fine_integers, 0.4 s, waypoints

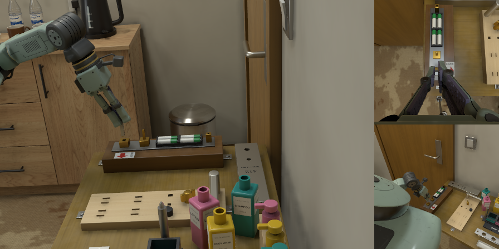R 577 87 125, 39 -10 -91, -24 -97 0, 7. Base. Camera 550 -1076 610, 15 90 -41, 98 -20 -8
57655,8711,12542,30015,-3577,6358,671,0,0,0

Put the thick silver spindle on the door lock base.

57718,8677,12086,30003,-3577,6380,0,5,1,0
